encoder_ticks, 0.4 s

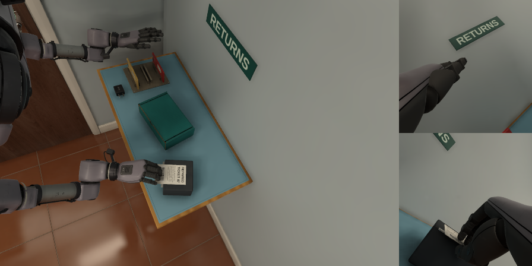R joints -36 -2 80 -145 -49 155, 280 -246 82, 68 -35 -64, 57 -29 77, 6, tips 15 34 124, 21 56 125, 5 54 126, -11 53 122, -29 52 110. L joints -16 15 81 -40 34 49, 458 261 162, 69 -33 -64, -58 27 -77, 29, tips 56 -104 74, 30 -143 97, 5 -153 102, -20 -145 97, -44 -122 85. Torso joints 668. Base. Camera 174 -527 912, 34 38 -86, 87 -47 14
1637,2030,2958,404,1485,3814,6,15,34,124,21,56,125,5,54,126,-11,53,122,-29,52,110,1870,2217,2975,1589,2433,2609,29,56,-104,74,30,-143,97,5,-153,102,-20,-145,97,-44,-122,85,668,0,0,2048

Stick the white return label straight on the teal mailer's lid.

1637,2030,2957,404,1485,3815,0,15,40,123,21,52,125,5,51,124,-11,48,122,-29,50,110,1870,2217,2975,1589,2433,2609,30,56,-104,75,30,-143,98,5,-154,101,-20,-144,98,-44,-122,85,668,0,0,2048
